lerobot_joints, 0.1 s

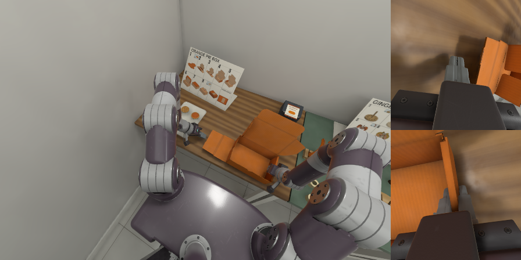R joints 8 43 37 109 -19 -37 11, 428 -196 39, 46 13 -88, 2 -99 -14, 13. L joints 30 60 21 100 -84 -44 62, 432 223 31, 39 -57 -72, 1 -78 62, 0. Torso joints 814. Base. Camera 3 36 836, 46 27 -84, 50 -87 0
{"right_j1.pos": 8.1, "right_j2.pos": 42.7, "right_j3.pos": 37.0, "right_j4.pos": 108.6, "right_j5.pos": -19.4, "right_j6.pos": -36.7, "right_j7.pos": 11.2, "right_grip.pos": 14, "left_j1.pos": 29.7, "left_j2.pos": 60.4, "left_j3.pos": 20.9, "left_j4.pos": 100.5, "left_j5.pos": -83.8, "left_j6.pos": -43.9, "left_j7.pos": 61.9, "left_grip.pos": 0, "t1.pos": 814.0, "forward.pos": 0.0, "left.pos": 0.0, "turn_left.pos": 0.0}

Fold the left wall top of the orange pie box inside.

{"right_j1.pos": 12.0, "right_j2.pos": 44.2, "right_j3.pos": 35.2, "right_j4.pos": 108.6, "right_j5.pos": -29.9, "right_j6.pos": -36.9, "right_j7.pos": 18.6, "right_grip.pos": 9, "left_j1.pos": 28.8, "left_j2.pos": 62.2, "left_j3.pos": 20.8, "left_j4.pos": 99.2, "left_j5.pos": -83.8, "left_j6.pos": -45.9, "left_j7.pos": 63.1, "left_grip.pos": 5, "t1.pos": 814.0, "forward.pos": -0.1, "left.pos": 0.0, "turn_left.pos": 0.0}
